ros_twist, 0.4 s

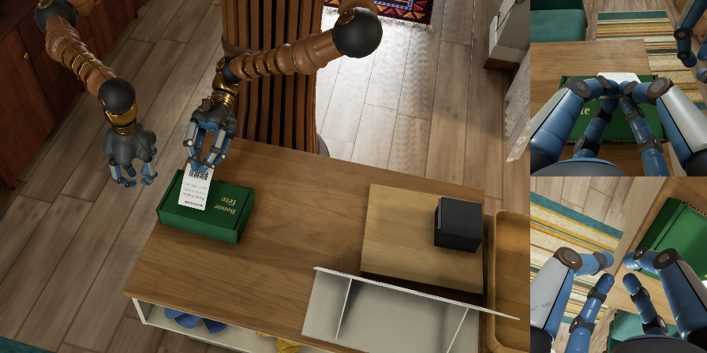R 734 -208 1005, 2 0 -100, 43 90 1, 25, tips 0 -22 179, 22 0 179, 0 22 179, -22 0 179. L 681 -50 1016, 88 -11 -47, 24 -75 62, 3, tips 0 12 178, 13 1 178, 1 -11 178, -11 0 178. Base. Camera 1537 283 2119, -61 -11 -78, -19 98 1

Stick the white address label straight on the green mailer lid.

right_twist: {linear: {x: 0.003, y: 0.009, z: -0.003}, angular: {x: 0.00, y: 0.00, z: 0.00}}
right_gripper: {position: 0.025}
right_thumb: {thumb_x: 0.000, thumb_y: 0.000, thumb_z: 0.000}
right_index: {index_x: 0.000, index_y: 0.000, index_z: 0.000}
right_middle: {middle_x: 0.000, middle_y: 0.000, middle_z: 0.000}
right_ring: {ring_x: 0.000, ring_y: 0.000, ring_z: 0.000}
left_twist: {linear: {x: -0.002, y: 0.001, z: -0.075}, angular: {x: 0.00, y: 0.00, z: 0.00}}
left_gripper: {position: 0.000}
left_thumb: {thumb_x: 0.000, thumb_y: 0.000, thumb_z: 0.000}
left_index: {index_x: 0.000, index_y: 0.000, index_z: 0.000}
left_middle: {middle_x: 0.000, middle_y: 0.000, middle_z: 0.000}
left_ring: {ring_x: 0.000, ring_y: 0.000, ring_z: 0.000}
cmd_vel: {linear: {x: 0.000, y: 0.000}, angular: {z: 0.000}}
